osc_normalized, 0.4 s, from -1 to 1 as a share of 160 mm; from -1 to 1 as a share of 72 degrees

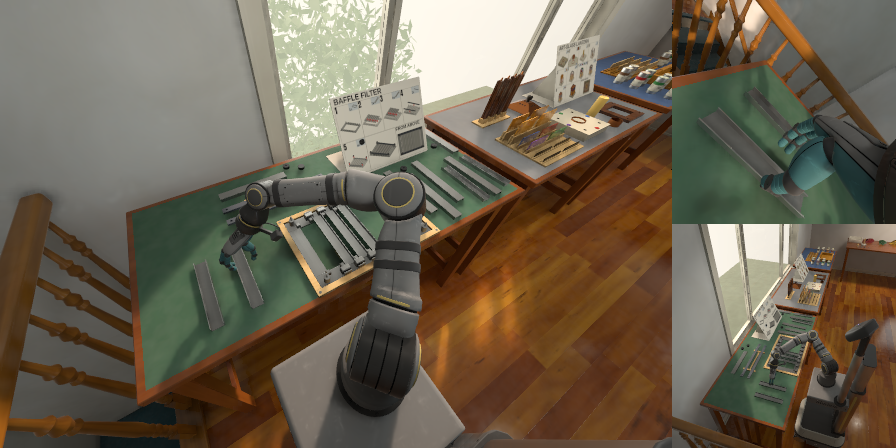R 451 153 64, 0 0 -100, 0 100 0, 43, tips 13 12 105, 18 67 105, 3 67 105. Base. Camera 7 120 652, 56 -33 -76, -51 -86 0

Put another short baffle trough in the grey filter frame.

[0.001, 0.008, -0.059, 0.000, 0.004, 0.000, -0.05, 0.000, 0.000, 0.000, 0.000, 0.000, 0.000, 0.000, 0.000, 0.000, 0.000, 0.000, 0.000]
